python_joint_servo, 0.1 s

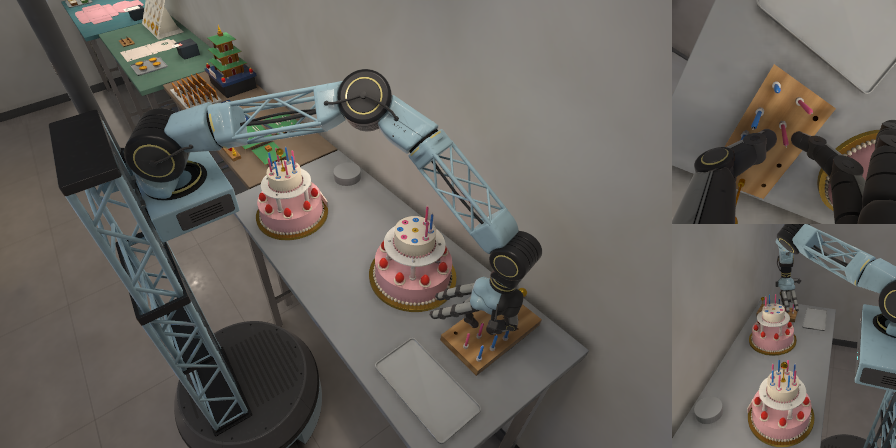R joints 27 77 -43 66 -129 -60 -20, 598 -608 88, -5 7 -100, -57 81 8, 19, tips 0 -22 175, 30 123 159, 0 20 178, -30 125 157. Torso joints 767. Camera 21 -992 1075, 32 65 -69, 86 -50 -8
arm.servo_j([0.476, 1.349, -0.746, 1.160, -2.244, -1.044, -0.357])
arm.gripper.move(0.019)
arm.move_thumb(0.000, -0.022, 0.175)
arm.move_index(0.030, 0.123, 0.159)
arm.move_middle(0.000, 0.020, 0.178)
arm.move_ring(-0.030, 0.125, 0.157)
torso.move(0.767)

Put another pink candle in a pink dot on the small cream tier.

arm.gripper.move(0.012)
arm.move_thumb(0.000, -0.018, 0.175)
arm.move_index(0.030, 0.125, 0.157)
arm.move_middle(0.000, 0.016, 0.178)
